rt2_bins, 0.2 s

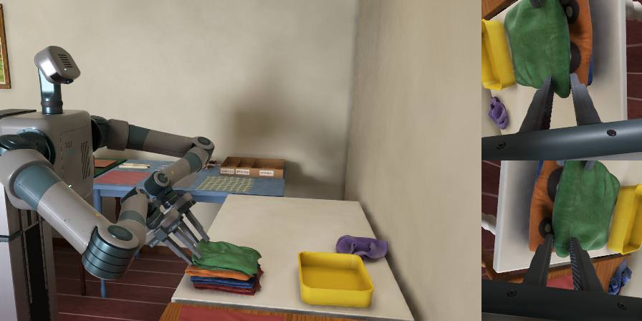R 529 -60 881, 66 16 -74, 75 0 67, 26. L 530 65 881, 66 -15 -74, -75 0 -67, 26. Base. Camera 797 -1230 1472, -10 97 -22, 99 11 2

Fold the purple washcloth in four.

0 118 128 134 128 140 128 203 117 128 134 128 139 128 203 128 128 128
